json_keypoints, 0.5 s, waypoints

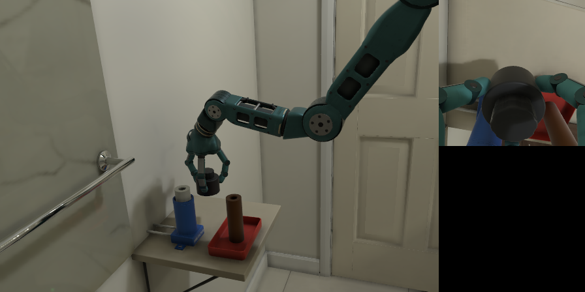R 598 -28 124, 0 0 -100, -96 29 0, 59, tips 0 -36 151, 34 20 152, -34 19 152. Base. Camera 124 935 618, 38 -86 -34, -92 -38 -8
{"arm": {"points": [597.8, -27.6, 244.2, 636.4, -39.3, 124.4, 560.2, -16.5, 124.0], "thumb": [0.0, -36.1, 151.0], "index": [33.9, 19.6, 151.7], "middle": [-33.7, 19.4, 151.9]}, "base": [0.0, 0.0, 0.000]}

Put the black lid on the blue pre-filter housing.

{"arm": {"points": [606.8, 30.1, 324.2, 639.1, 25.4, 204.3, 575.2, 34.1, 204.1], "thumb": [0.0, -16.6, 144.4], "index": [4.9, 4.0, 139.7], "middle": [-4.7, 3.4, 138.9]}, "base": [-0.1, 0.0, 0.000]}
